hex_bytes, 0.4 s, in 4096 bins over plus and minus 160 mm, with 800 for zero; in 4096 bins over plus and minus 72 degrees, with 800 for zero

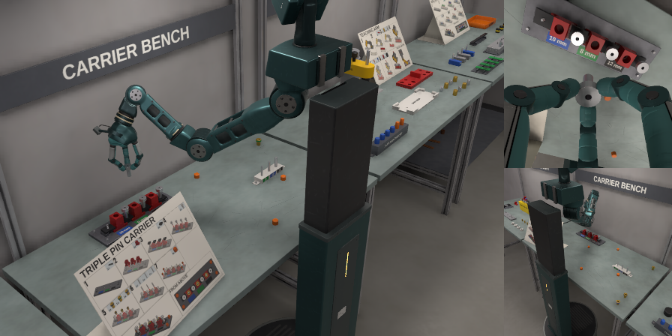R -426 938 1571, 1 100 1, 72 -2 70, 21, tips 0 -19 151, 17 10 152, -16 9 152. Base. Camera 1174, -1 52 85, 100 1 0

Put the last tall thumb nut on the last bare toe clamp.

81338A7FA800801654F4A800800800800800800800800800800800800
